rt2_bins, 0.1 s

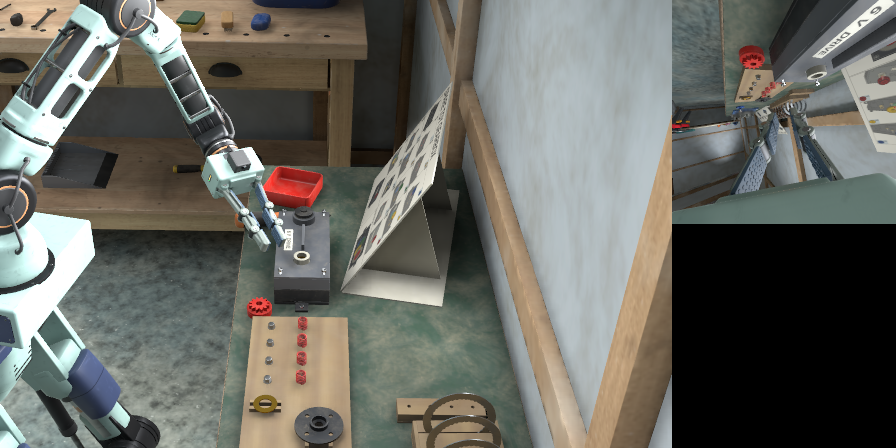R 423 208 137, 65 -65 -40, 69 72 -7, 22. Base. Camera 799 -1054 1051, -16 81 -56, 98 22 3

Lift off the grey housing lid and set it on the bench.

0 125 127 123 143 142 111 214 128 128 128
